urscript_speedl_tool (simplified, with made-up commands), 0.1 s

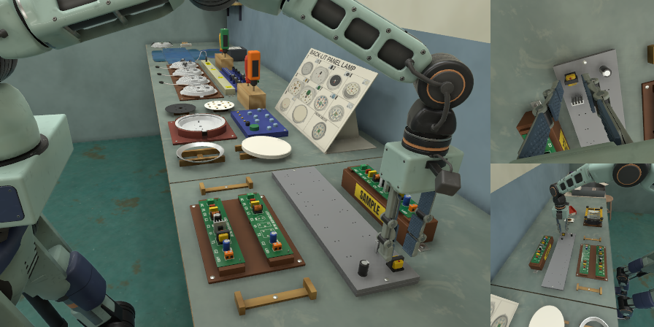R 264 401 498, -1 100 0, -97 -1 -25, 37. Base. Camera 467, 0 45 90, 100 0 0

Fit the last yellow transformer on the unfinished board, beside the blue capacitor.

speedl(in_tool([-0.001, -0.001, 0.004, 0.00, 0.00, 0.00]), a=5)
rq_move(187)
set_base([0.000, 0.000, 0.00])
